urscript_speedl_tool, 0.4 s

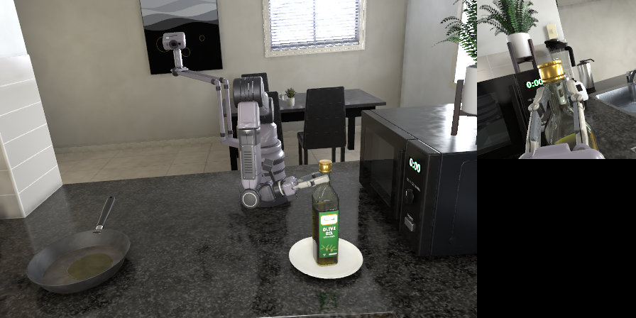R 188 366 861, 91 -33 -25, -27 -1 -96, 26. Camera 1522, -3 33 94, 100 8 0

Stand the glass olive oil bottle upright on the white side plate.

speedl(in_tool([-0.001, 0.000, -0.001, 0.00, 0.00, 0.00]), a=5)
rq_move(88)
